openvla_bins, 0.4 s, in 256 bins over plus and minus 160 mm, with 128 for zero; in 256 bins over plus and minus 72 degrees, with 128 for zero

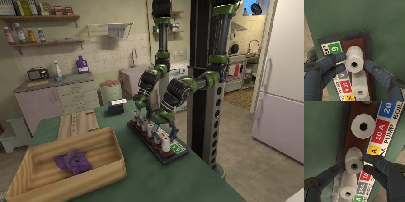R -40 108 878, 8 92 39, 68 -33 65, 31, tips 0 -26 145, 12 23 146, -12 23 146. L 62 169 711, 9 92 38, -97 17 -19, 32, tips 0 26 146, 12 -23 147, -12 -23 147. Base. Camera 529, -7 -92 -38

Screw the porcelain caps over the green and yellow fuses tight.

128 129 127 134 205 160 28 128 139 124 128 120 126 128 119 125 128 128 128 134 205 160 26 128 118 124 128 136 125 128 135 125 128 128 128
